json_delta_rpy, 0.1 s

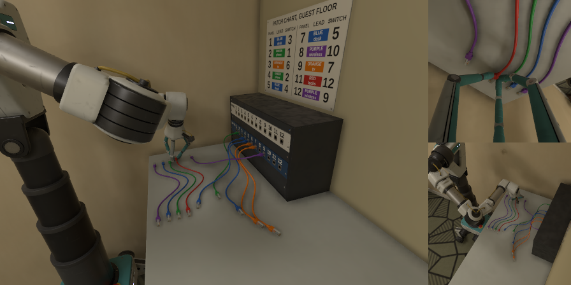R 414 154 845, -13 38 -91, -98 -22 5, 7, tips 0 -21 198, 3 1 199, -5 0 199. Base. Camera 395 -685 1262, 22 89 -40, 96 -27 -6

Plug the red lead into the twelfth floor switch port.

{"arm": {"position": {"x": 3.8, "y": -7.1, "z": 18.0}, "rotation": {"roll": 2.1, "pitch": 0.3, "yaw": -2.0}, "grip": 0.07}}
